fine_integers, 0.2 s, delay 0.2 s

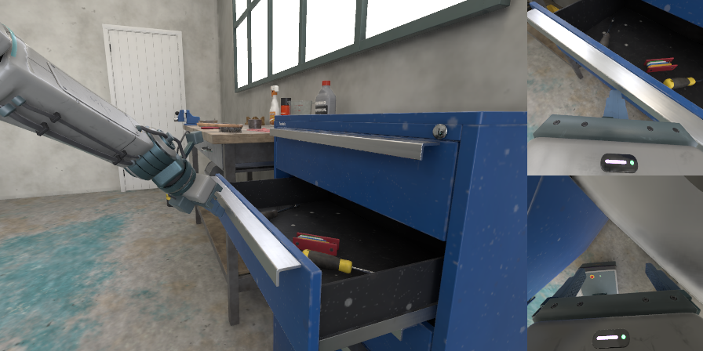R 599 -239 289, 0 0 -100, 0 -100 0, 110. L 475 568 113, 72 -13 -68, -19 -98 0, 0. Camera -9 234 312, 89 41 -20, 42 -91 0
59885,-23852,28911,31386,-1,-16,11000,47451,56807,11342,28033,-2655,12239,0

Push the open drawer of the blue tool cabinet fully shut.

59970,-23953,28838,31405,-5,-15,11000,54357,49739,11407,27991,-2675,12256,43
